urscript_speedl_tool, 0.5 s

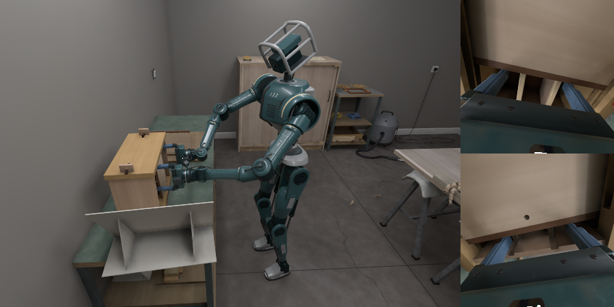R -362 677 1167, -99 4 -9, -4 -100 0, 110. L -341 680 973, -99 4 -10, 4 100 0, 110. Base. Camera 840, 0 49 87, 100 0 0

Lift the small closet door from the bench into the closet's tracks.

speedl(in_tool([-0.001, 0.000, 0.008, -0.07, -0.01, 0.01]), a=5) # right
rq_move(0) # right
speedl(in_tool([0.001, 0.001, 0.008, 0.07, -0.01, 0.00]), a=5) # left
rq_move(0) # left
set_base([0.000, 0.000, 0.000])
